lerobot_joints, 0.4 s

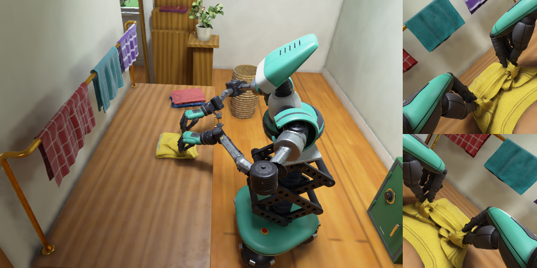R joints 68 48 -63 129 16 -66 61, 556 -51 858, 42 15 -89, 86 26 45, 0, tips 16 44 125, 26 55 127, 2 49 126, -13 47 122, -28 49 109. L joints 101 60 -96 131 21 -54 76, 556 91 856, 42 -13 -90, -85 30 -44, 0, tips 15 -38 125, 22 -51 126, 6 -50 126, -12 -47 122, -28 -49 109. Torso joints 137. Base. Camera 493 1182 1737, -2 -81 -59, -100 0 2
{"right_j1.pos": 68.2, "right_j2.pos": 47.8, "right_j3.pos": -62.6, "right_j4.pos": 128.9, "right_j5.pos": 16.4, "right_j6.pos": -66.4, "right_j7.pos": 61.5, "right_grip.pos": 0, "right_thumb_x.pos": 16.1, "right_thumb_y.pos": 43.7, "right_thumb_z.pos": 125.1, "right_index_x.pos": 26.4, "right_index_y.pos": 54.8, "right_index_z.pos": 126.8, "right_middle_x.pos": 1.8, "right_middle_y.pos": 49.1, "right_middle_z.pos": 126.0, "right_ring_x.pos": -13.0, "right_ring_y.pos": 46.6, "right_ring_z.pos": 121.7, "right_little_x.pos": -27.6, "right_little_y.pos": 49.1, "right_little_z.pos": 109.2, "left_j1.pos": 101.1, "left_j2.pos": 60.4, "left_j3.pos": -95.8, "left_j4.pos": 130.6, "left_j5.pos": 21.2, "left_j6.pos": -53.6, "left_j7.pos": 75.9, "left_grip.pos": 0, "left_thumb_x.pos": 14.6, "left_thumb_y.pos": -38.3, "left_thumb_z.pos": 125.0, "left_index_x.pos": 22.4, "left_index_y.pos": -50.9, "left_index_z.pos": 125.9, "left_middle_x.pos": 6.1, "left_middle_y.pos": -49.9, "left_middle_z.pos": 126.1, "left_ring_x.pos": -12.3, "left_ring_y.pos": -47.0, "left_ring_z.pos": 121.9, "left_little_x.pos": -27.8, "left_little_y.pos": -49.2, "left_little_z.pos": 109.2, "t1.pos": 136.9, "forward.pos": 0.0, "left.pos": 0.0, "turn_left.pos": 0.0}

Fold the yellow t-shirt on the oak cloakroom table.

{"right_j1.pos": 66.7, "right_j2.pos": 48.1, "right_j3.pos": -63.7, "right_j4.pos": 129.8, "right_j5.pos": 10.4, "right_j6.pos": -65.6, "right_j7.pos": 63.4, "right_grip.pos": 0, "right_thumb_x.pos": 18.4, "right_thumb_y.pos": 75.1, "right_thumb_z.pos": 110.2, "right_index_x.pos": 19.3, "right_index_y.pos": 34.3, "right_index_z.pos": 117.8, "right_middle_x.pos": 4.5, "right_middle_y.pos": 39.8, "right_middle_z.pos": 121.0, "right_ring_x.pos": -13.0, "right_ring_y.pos": 46.6, "right_ring_z.pos": 121.7, "right_little_x.pos": -27.7, "right_little_y.pos": 49.8, "right_little_z.pos": 109.1, "left_j1.pos": 99.2, "left_j2.pos": 60.6, "left_j3.pos": -95.9, "left_j4.pos": 131.6, "left_j5.pos": 15.0, "left_j6.pos": -54.6, "left_j7.pos": 78.4, "left_grip.pos": 0, "left_thumb_x.pos": 18.9, "left_thumb_y.pos": -71.0, "left_thumb_z.pos": 109.3, "left_index_x.pos": 18.9, "left_index_y.pos": -31.0, "left_index_z.pos": 116.6, "left_middle_x.pos": 5.0, "left_middle_y.pos": -40.2, "left_middle_z.pos": 120.9, "left_ring_x.pos": -12.5, "left_ring_y.pos": -47.4, "left_ring_z.pos": 121.9, "left_little_x.pos": -27.7, "left_little_y.pos": -50.0, "left_little_z.pos": 109.2, "t1.pos": 136.8, "forward.pos": 0.1, "left.pos": 0.0, "turn_left.pos": 0.0}
